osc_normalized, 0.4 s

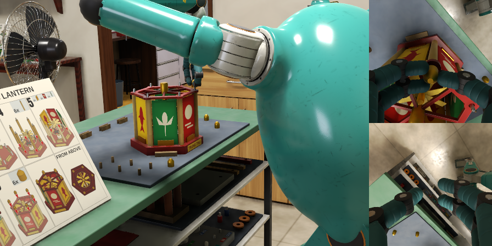R 331 -358 249, 0 0 -100, -98 19 0, 18, tips 0 -18 145, 12 17 146, -12 17 147. L 383 117 181, 6 -2 -100, -91 41 -7, 7, tips 0 16 130, 12 -10 131, -12 -8 130. Base. Camera -727 970 445, 78 -57 -26, -60 -80 -4

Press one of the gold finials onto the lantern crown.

[0.000, 0.000, 0.000, 0.000, 0.000, 0.000, 0.71, 0.000, 0.000, 0.000, 0.000, 0.000, 0.000, 0.000, 0.000, 0.000, 0.000, 0.000, -0.031, -0.002, -0.007, 0.000, 1.00, 0.000, 0.000, 0.000, 0.000, 0.000, 0.000, 0.000, 0.000, 0.000, 0.000, 0.000, 0.000]
